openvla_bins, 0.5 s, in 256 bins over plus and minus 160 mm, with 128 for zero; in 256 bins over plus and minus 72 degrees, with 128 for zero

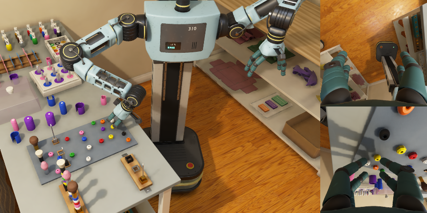R -201 60 1431, -48 46 75, -48 57 -66, 27, tips 19 -21 131, 19 22 131, -19 21 131, -19 -21 131. L 401 -138 1226, -4 73 68, -99 4 -10, 112, tips 19 66 131, 19 -66 131, -19 -66 131, -19 66 131. Base. Camera 1076, 4 -73 -68

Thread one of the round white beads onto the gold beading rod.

113 114 145 128 138 136 60 128 128 128 128 128 128 128 128 128 128 128 128 128 128 128 128 128 128 255 128 128 128 128 128 128 128 128 128 128 128 128 128 128 128
